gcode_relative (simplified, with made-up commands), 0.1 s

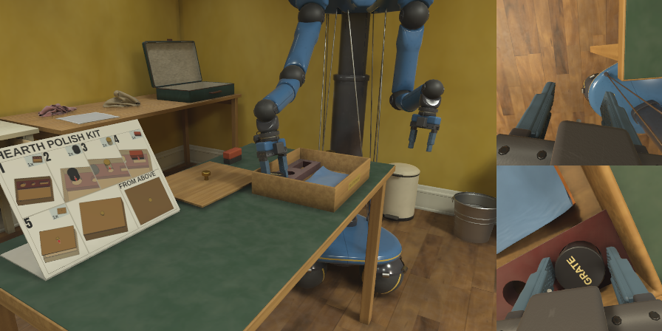R 683 -330 810, 17 18 -97, 72 -69 0, 67. L 386 215 848, 15 -13 -98, -64 -76 0, 60. Base. Camera 1916 -271 1245, -94 -12 -31, -12 99 -1

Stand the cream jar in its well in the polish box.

G4 P0
